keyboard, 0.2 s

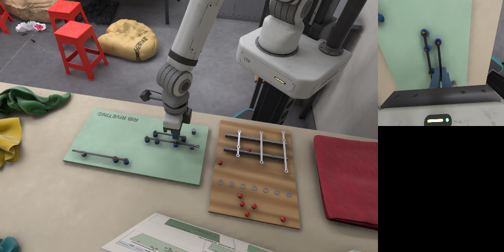R -26 612 466, 0 100 0, 19 0 98, 4. Base. Camera 650, 2 77 63, 100 -2 0

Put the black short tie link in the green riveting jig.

> z10
